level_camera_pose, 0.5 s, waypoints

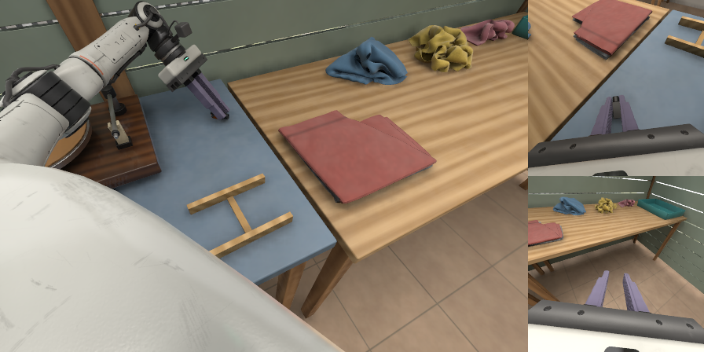R 674 251 -7, 17 58 79, 98 0 -22, 34. L -116 399 565, 58 79 -19, -31 0 -95, 17. Base. Head 35 50. Camera 422, 0 77 64, 100 0 0
R668563248517558579598500478034 L471600391558579481469500405017 B500500500 E500500

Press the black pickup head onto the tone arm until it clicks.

L478591387561579489482500402000 E499500
